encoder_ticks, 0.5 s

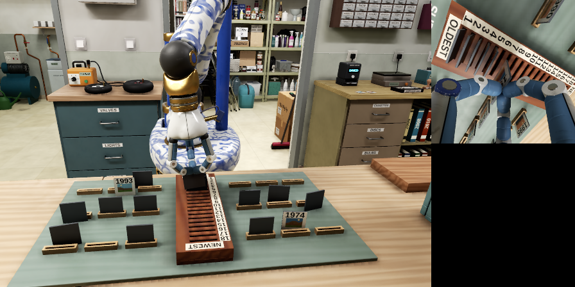R joints -46 22 -61 113 32 57 -30, 471 -7 100, 8 11 -99, 100 -3 7, 1, tips 0 -11 132, 6 5 132, -6 5 131. Torso joints 508. Base. Camera 1072 -52 414, -92 15 -37, 15 99 2
1527,2304,1355,3335,2415,2695,1710,1,0,-11,132,6,5,132,-6,5,131,508,0,0,2048

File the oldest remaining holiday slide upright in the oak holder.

1515,2301,1360,3355,2419,2677,1718,0,0,-4,128,-2,-1,126,1,0,125,508,0,0,2048
